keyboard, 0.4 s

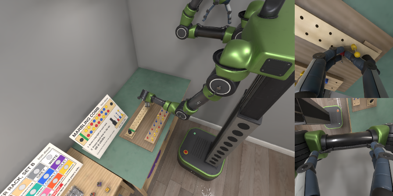R 389 373 916, 0 100 0, -83 0 55, 126, tips 0 -75 146, 12 74 147, -12 74 147. L -93 1050 814, 0 100 0, 6 0 100, 1, tips 0 10 145, 12 -7 146, -12 -9 146. Base. Camera 1898, -7 76 65, 100 9 0

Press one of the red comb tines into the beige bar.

L> r10 s1 thumb 0 5 2 index 0 -4 1 middle 0 -5 1
